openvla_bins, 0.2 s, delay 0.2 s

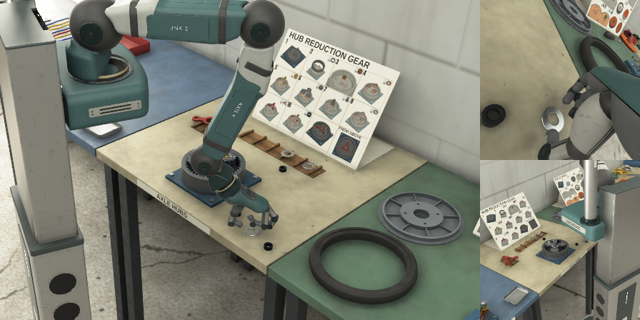R 29 173 1735, -3 83 56, 99 9 -7, 29, tips 16 17 107, 16 77 107, 6 44 74. Base. Camera 1084, 3 -84 -54

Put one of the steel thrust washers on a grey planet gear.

128 130 130 128 128 128 76 128 128 128 128 128 128 128 128 128 128 128 128
